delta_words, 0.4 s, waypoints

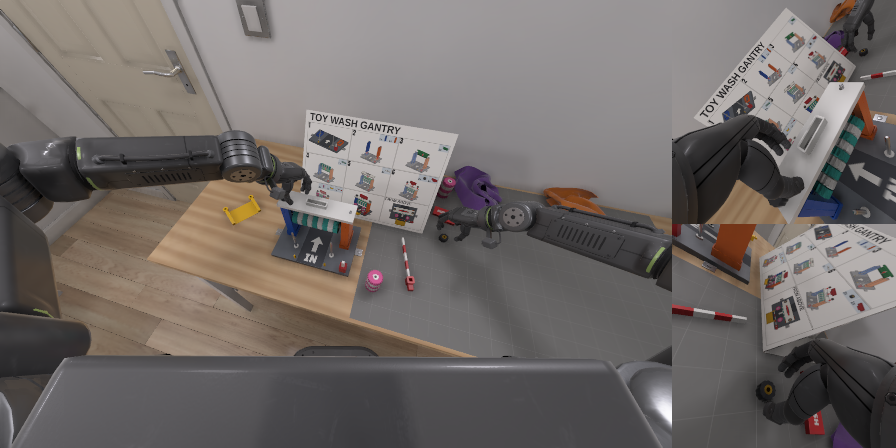R 342 580 353, 0 100 0, -63 0 77, 42, tips 13 12 104, 20 67 105, 6 66 105, -8 34 56, -18 33 50. L -98 440 379, 0 100 -1, -63 0 -77, 38, tips 13 -14 104, 20 -65 105, 5 -64 105, -8 -34 56, -18 -33 50. Base. Head 0 56. Camera 623, 0 83 55, 100 0 0

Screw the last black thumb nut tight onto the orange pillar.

R left 1 down 29 near 1 open 1t500500500i501500500m500501500r500500500l500500500 L right 0 open 1t500501500i500500500m500499500r500501499l500500500 B500500500
